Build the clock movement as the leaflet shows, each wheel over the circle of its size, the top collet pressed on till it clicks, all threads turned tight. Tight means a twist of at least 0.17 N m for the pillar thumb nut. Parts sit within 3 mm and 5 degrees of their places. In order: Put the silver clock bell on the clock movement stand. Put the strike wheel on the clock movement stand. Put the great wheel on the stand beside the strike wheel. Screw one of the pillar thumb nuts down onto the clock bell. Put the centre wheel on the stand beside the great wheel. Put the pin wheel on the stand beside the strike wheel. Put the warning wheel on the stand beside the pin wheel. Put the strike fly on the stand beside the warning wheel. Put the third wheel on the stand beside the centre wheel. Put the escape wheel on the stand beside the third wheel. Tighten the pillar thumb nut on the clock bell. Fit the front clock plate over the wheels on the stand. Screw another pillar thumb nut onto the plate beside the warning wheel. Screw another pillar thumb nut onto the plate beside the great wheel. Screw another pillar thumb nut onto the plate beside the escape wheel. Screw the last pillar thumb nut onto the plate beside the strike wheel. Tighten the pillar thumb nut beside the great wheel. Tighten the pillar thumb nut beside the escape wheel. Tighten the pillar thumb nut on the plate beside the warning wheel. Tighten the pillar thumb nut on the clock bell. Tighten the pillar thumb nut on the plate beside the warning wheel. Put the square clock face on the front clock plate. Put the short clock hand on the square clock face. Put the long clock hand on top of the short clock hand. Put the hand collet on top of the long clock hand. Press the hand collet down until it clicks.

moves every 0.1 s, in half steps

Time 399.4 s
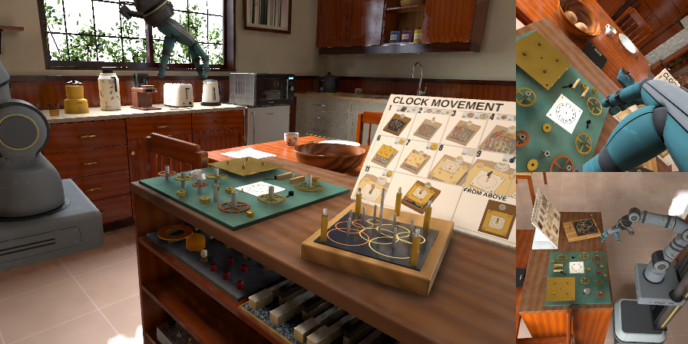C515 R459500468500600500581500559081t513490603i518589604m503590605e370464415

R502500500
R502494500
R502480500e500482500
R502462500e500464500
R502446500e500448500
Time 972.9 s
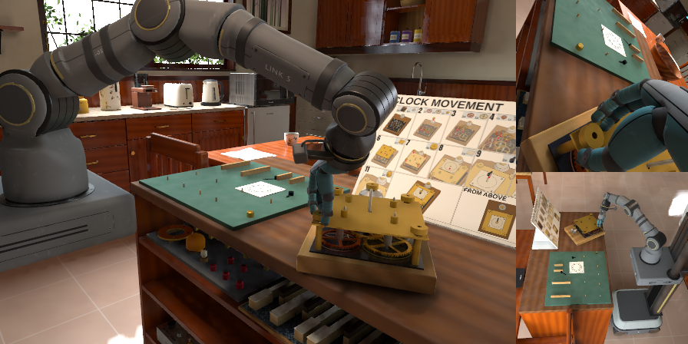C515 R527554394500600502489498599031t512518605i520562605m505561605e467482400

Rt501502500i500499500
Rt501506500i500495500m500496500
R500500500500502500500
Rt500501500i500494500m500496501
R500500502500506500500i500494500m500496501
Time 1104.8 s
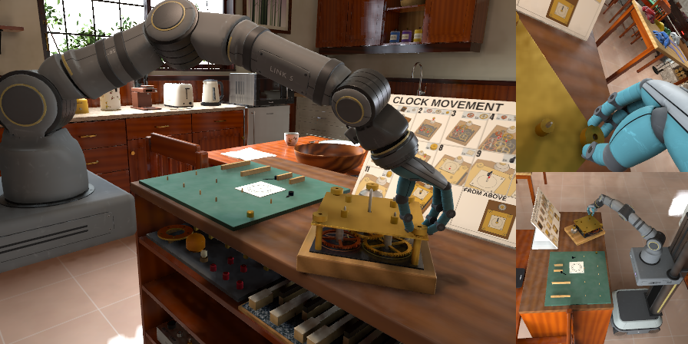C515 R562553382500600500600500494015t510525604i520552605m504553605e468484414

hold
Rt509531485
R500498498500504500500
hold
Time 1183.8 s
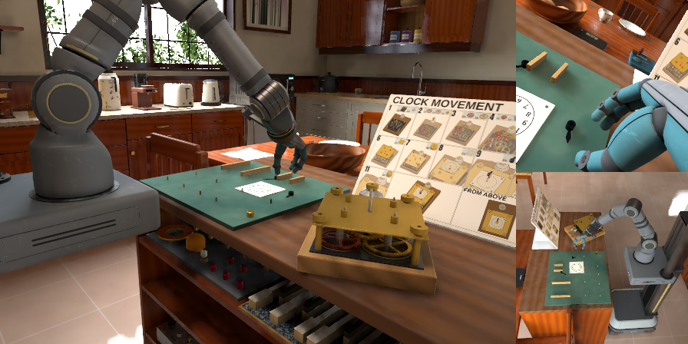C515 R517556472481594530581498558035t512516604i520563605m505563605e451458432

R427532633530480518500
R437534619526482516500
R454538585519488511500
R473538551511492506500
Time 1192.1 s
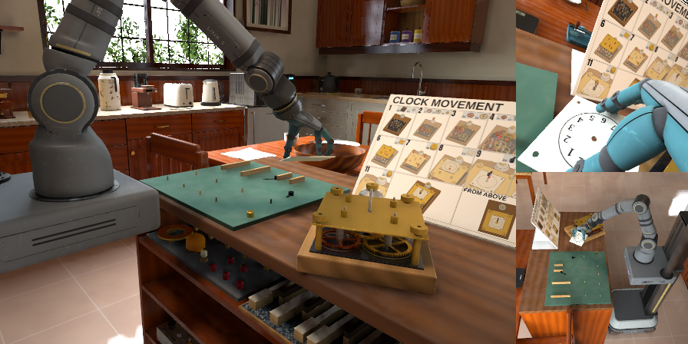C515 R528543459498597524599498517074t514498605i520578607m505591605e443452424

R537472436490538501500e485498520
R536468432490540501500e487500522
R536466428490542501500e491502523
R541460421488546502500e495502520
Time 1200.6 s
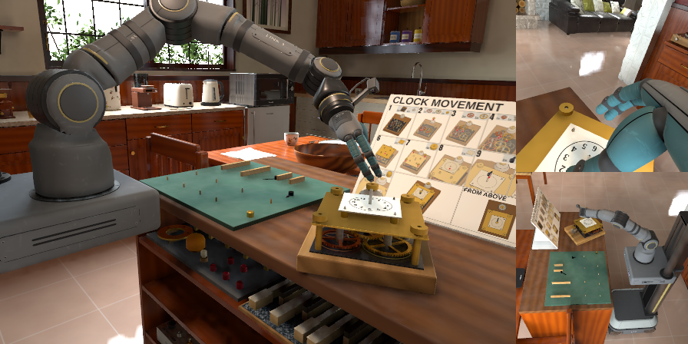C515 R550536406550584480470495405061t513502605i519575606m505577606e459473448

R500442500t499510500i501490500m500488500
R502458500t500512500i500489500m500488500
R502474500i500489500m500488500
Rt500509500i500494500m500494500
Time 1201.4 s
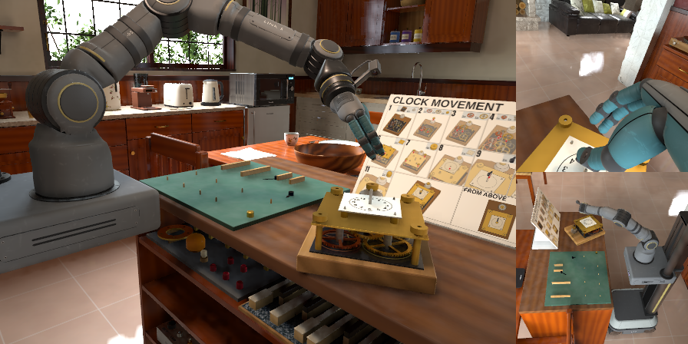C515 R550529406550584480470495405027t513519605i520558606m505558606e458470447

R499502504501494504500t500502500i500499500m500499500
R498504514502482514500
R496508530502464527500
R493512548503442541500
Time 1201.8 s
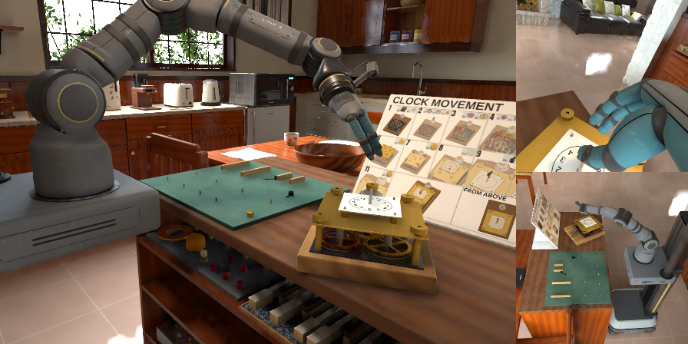C515 R550530409545588486481494402024t513521605i520557606m505557606e457469446

R489514565501422551500
R481512578498406556500e469460476
R476506588496396556500e463458473
R472500589493392550500e461460473
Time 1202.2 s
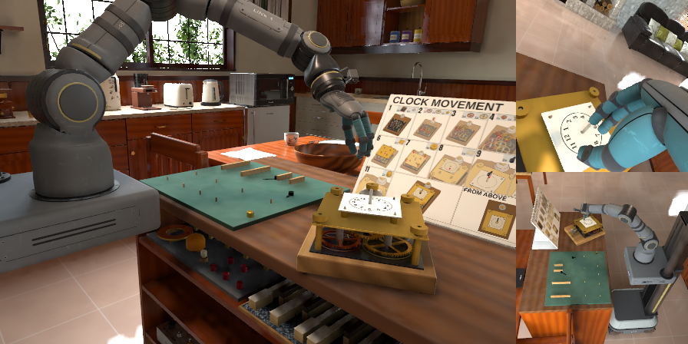C515 R546533421520598501532495405024t513521605i520557606m505557606e453463442

R473496581490398541500
R477492567489412533500
R481492548491434523500
R488494531494458513500
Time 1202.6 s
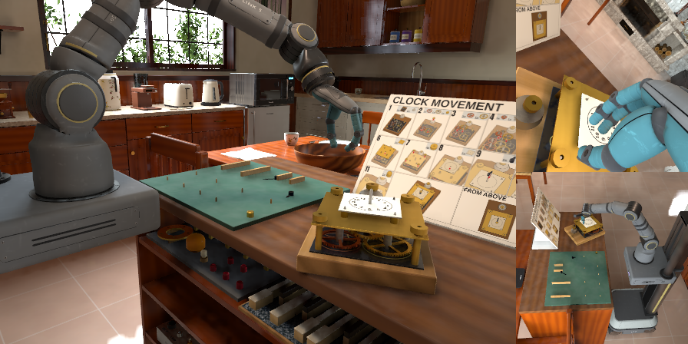C515 R542532432502600501572499430024t513521605i520557606m505557606e448458438

hold
hold
hold
hold
R503502508500490500500
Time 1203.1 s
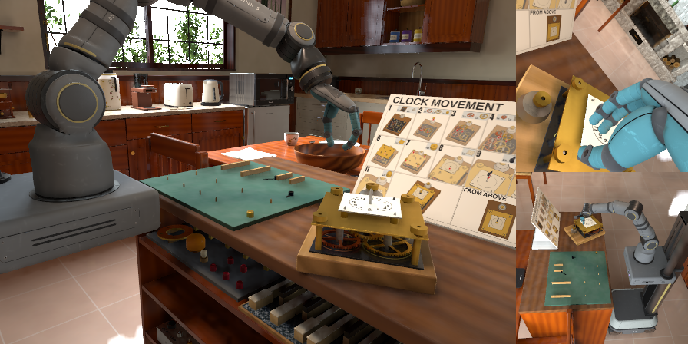C515 R541531433500600500576500435024t513521605i520557606m505557606e447457437

R505506523500476500500
R508516544500454500500
R510528560500436500500
R508536574500420500500
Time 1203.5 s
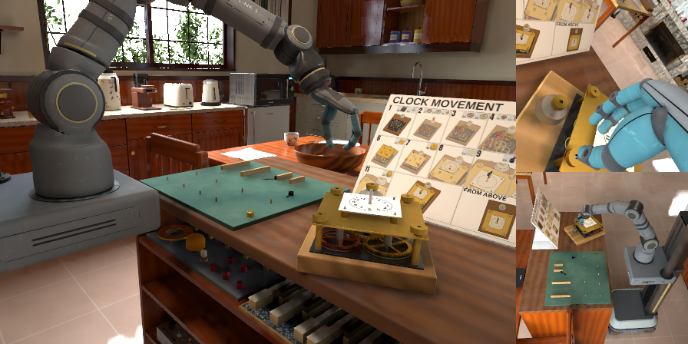C515 R542534438500600500587500450024t513521605i520557606m505557606e447456436

R507540582500410500500
R502542585500406500500
R501544585502404500500
R495544584502404500500
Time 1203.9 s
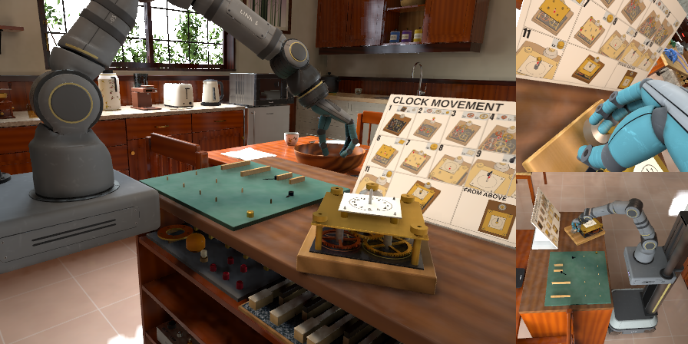C515 R542540451499600499600501498024t513521605i520557606m505557606e450457432

R491544582502404500500
R485542579502404498500
R477540578502404498500
R468540574504406501500
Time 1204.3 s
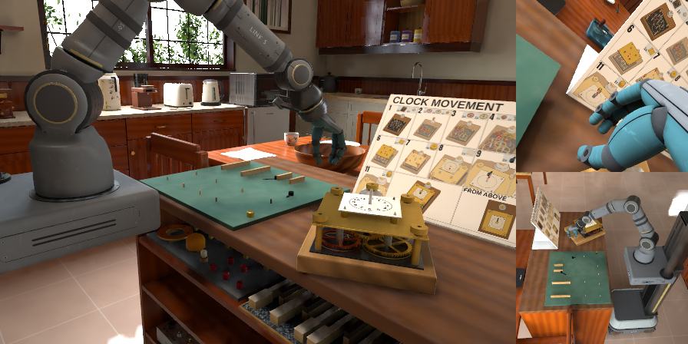C515 R540548464500600498588501548024t513521605i520557606m505557606e458460421

R458538571504404501500
R449540566504404501500
R441538563504404501500
R438538558504406501500
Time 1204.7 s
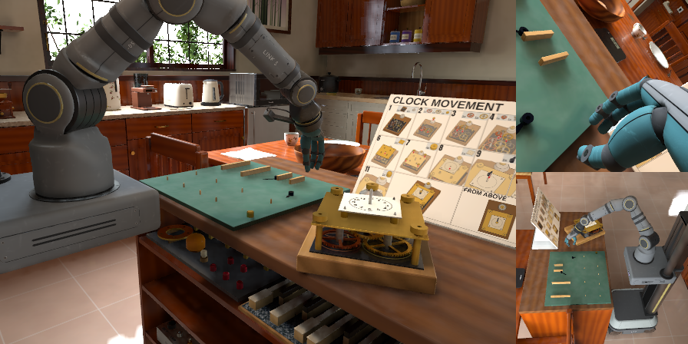C515 R533554475500600499552501585024t513521605i520557606m505557606e468469410

R440538554504414501500
R452544542502432500500
R468546528502454500500
R482536516
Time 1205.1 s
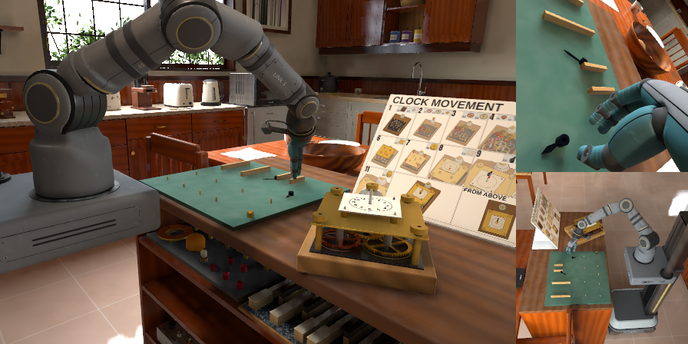C515 R525560482500600500517500599024t513521605i520557606m505557606e474479406

hold
R498508502500496500500
hold
hold
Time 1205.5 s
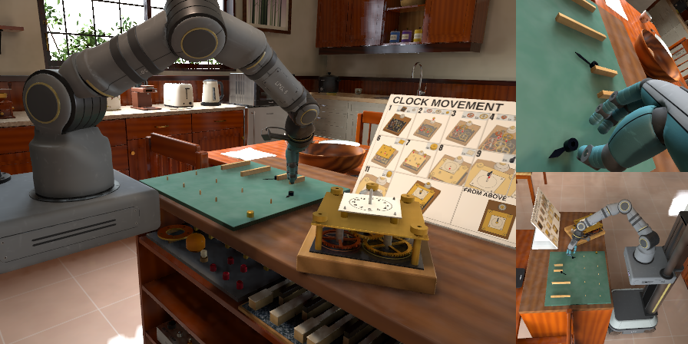C515 R524564483500600500509500600024t513521605i520557606m505557606e476481407

hold
R498512500500498500500
R498524498500496500500
R496534497500494500500
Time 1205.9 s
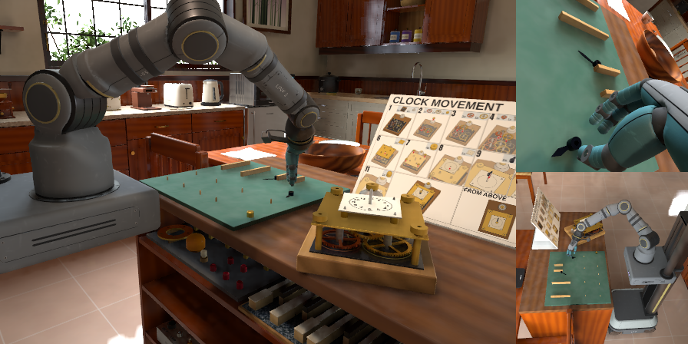C515 R524566483500600500508500600024t513521605i520557606m505557606e476482407

R498538498
R498536500
R500532500
R500520500
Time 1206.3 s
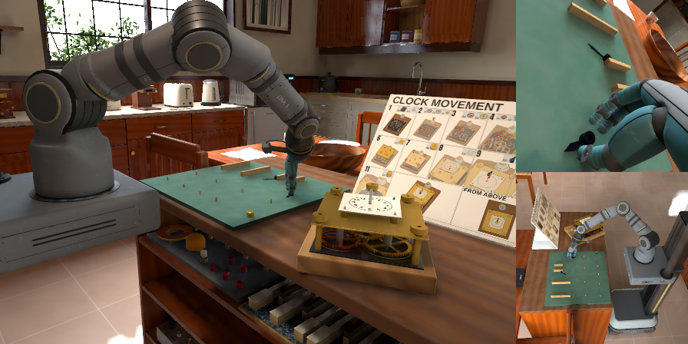C515 R523571483500600500506500600024t513521605i520557606m505557606e478486407

hold
R500504500
hold
hold
hold
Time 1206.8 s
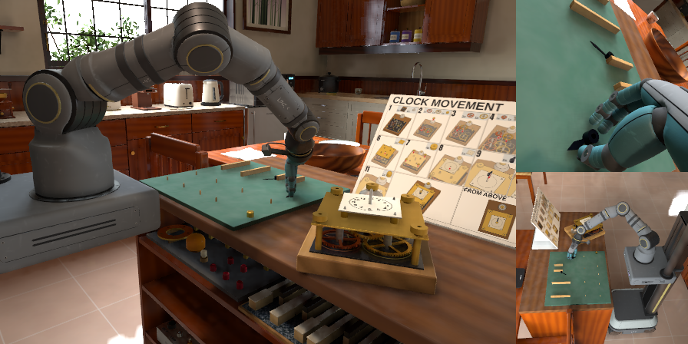C515 R523572483500600500506500600024t513521605i520557606m505557606e478487407

Rt500505500i500494500m500494500
hold
Rt500505500i500493500m500494500
Rt500505500i500493500m500494500
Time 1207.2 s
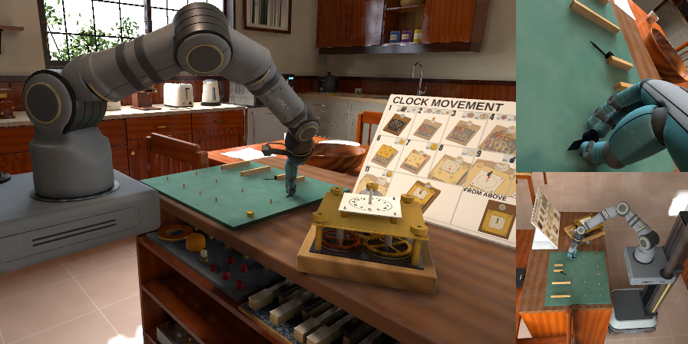C515 R523572483500600500506500600013t513526605i520551606m505551606e478487407

Rt500505500i500494500m500494500
Rt500505500i500493500m500494500
Rt500501499i500496499m500498499
Rt500506498i499496498m500497498
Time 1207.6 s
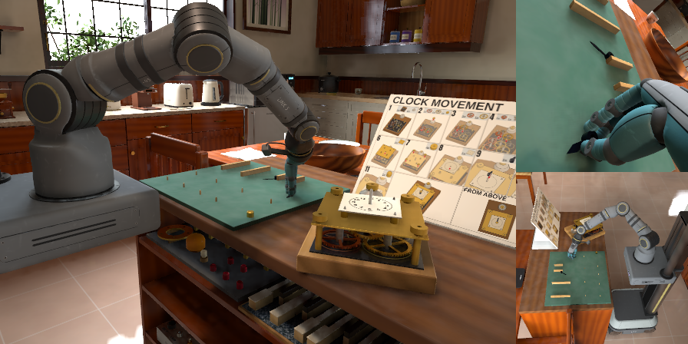C515 R523572483500600500506500600007t513527605i521546606m505547606e478487407

Rt501511496i498495497m500496497
Rt502515495i498495497m500495497
hold
hold
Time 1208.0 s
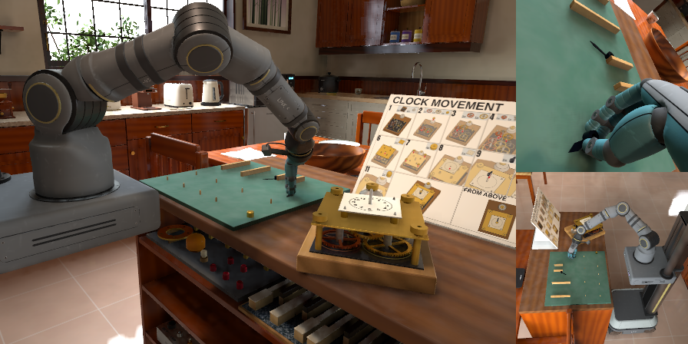C515 R523572483500600500506500600006t513529604i520547605m506547605e478487407

R500478500t502512496i498493498
R500454498500502500500m499494497
R503416490500512500500
R509392477500526500500
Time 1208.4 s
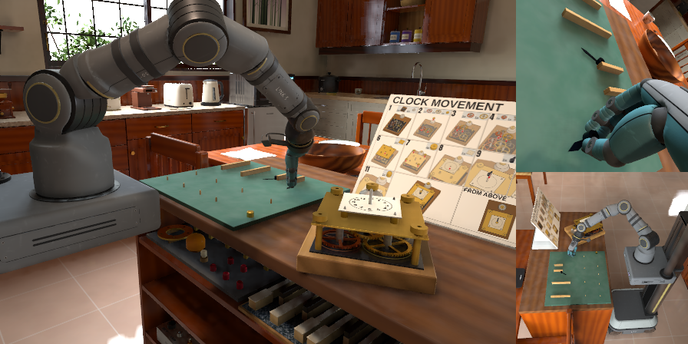C515 R524565482500600500509500600005t513529604i520547606m505547605e476483406

R516398456500548502500
R523422437500568502500
R527450423500584502500
R529466417500590500500
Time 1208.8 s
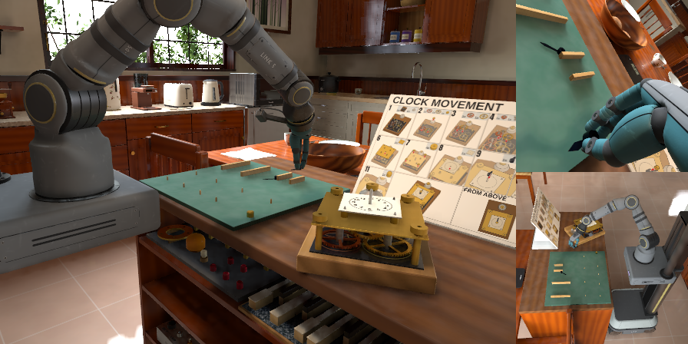C515 R527552472500600500544500590005t513529604i520547606m505547605e467469404

R530474415498592500500
R530476415498592500500
R530476415498594500500
R532476416500594500500
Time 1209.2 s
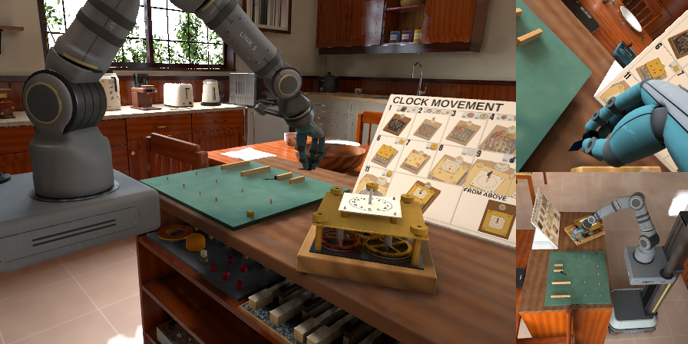C515 R531549459499600499582501557005t513529604i520547606m505547605e456458411

R532474416500594498500
R532472416500594498500
R532472416498592498500
R532472416498592500500
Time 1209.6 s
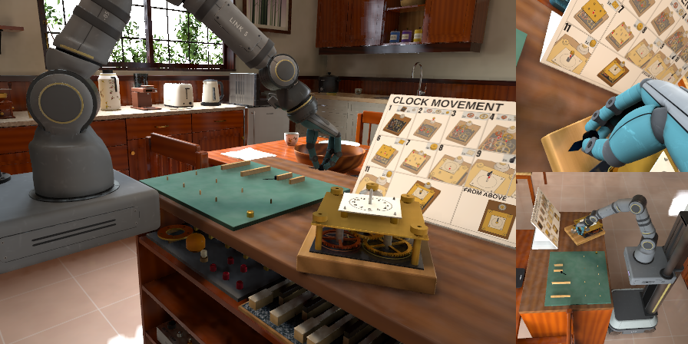C515 R536545446499600501599501510005t513529604i520547606m505547605e448454424

R532472416498594500500
R532472416496594499500e500516563
R532474416496594497500
R532474416496594499500
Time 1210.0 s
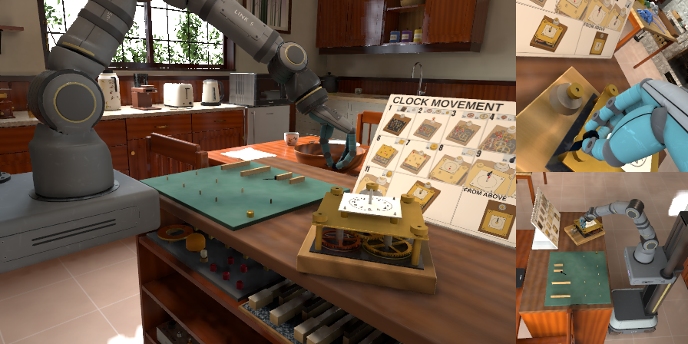C515 R540542434499600502594501466005t513529604i520547606m505547605e447456434

R532476414496594499500
R532476416498594500500
R532478416498592500500
R529478417498592500500
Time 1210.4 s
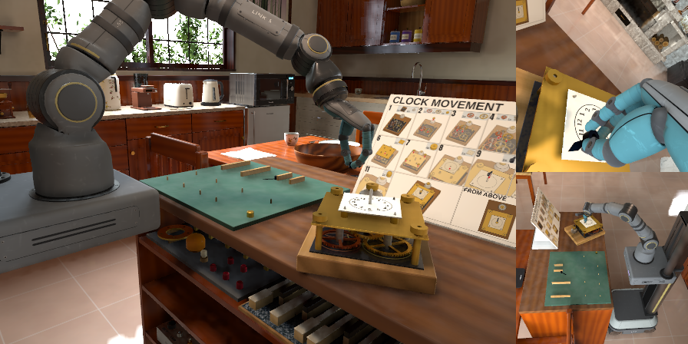C515 R546537419500600501560501420005t513529604i520547606m505547605e453462440

R529482419498590500500
R526490427498582500500
R519514446498562500500t501512496m500495498
R511534465500538500500
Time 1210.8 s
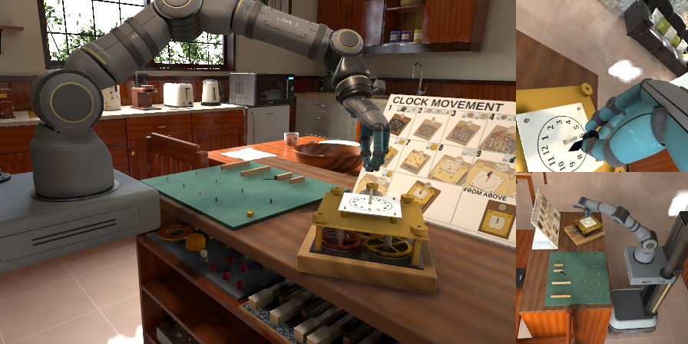C515 R550537408500600500522500402005t513529604i520547606m505547605e464472440

R504534482
R501522494500506500500
R500508498
hold
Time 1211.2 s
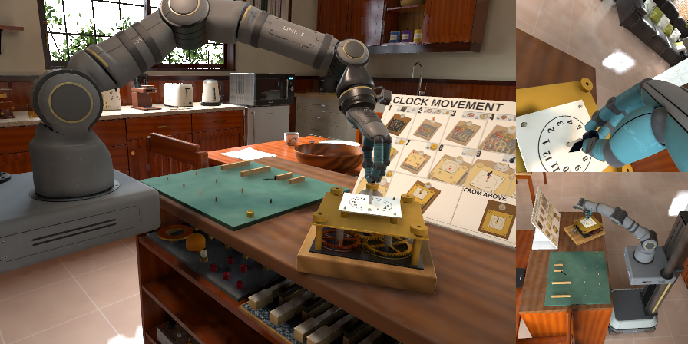C515 R550541406500600500517500401006t512529604i520547606m505547605e467475440

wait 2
R502504500500504500500
R502508500498508502500
R502514498498510502500
R502516500498510502500
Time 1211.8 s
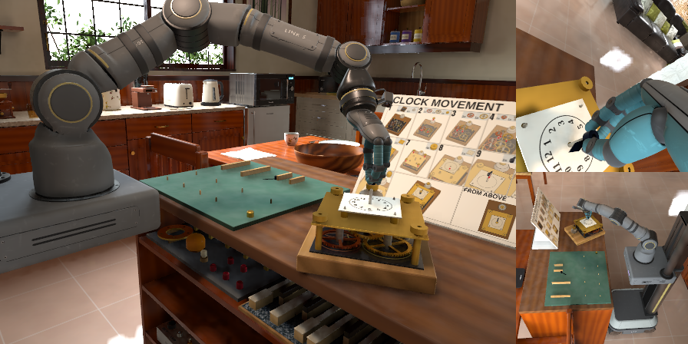C515 R550542406500600499514499401006t512529604i520547606m505547605e468477440

R502516500
R502516500
R500514500
R500514500
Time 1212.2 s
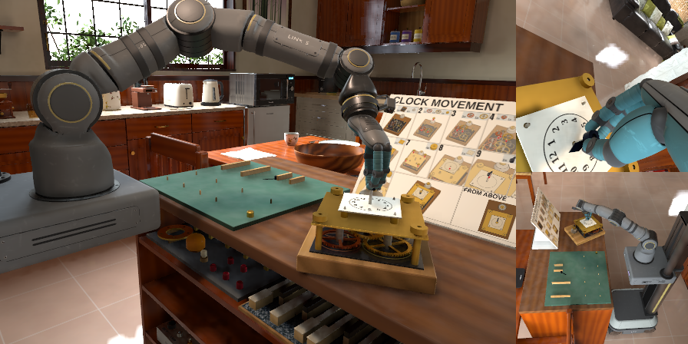C515 R550544406499600499511499401006t512529604i520547606m505548605e469479441

R500516500
R502516502
R502516502
R502516502
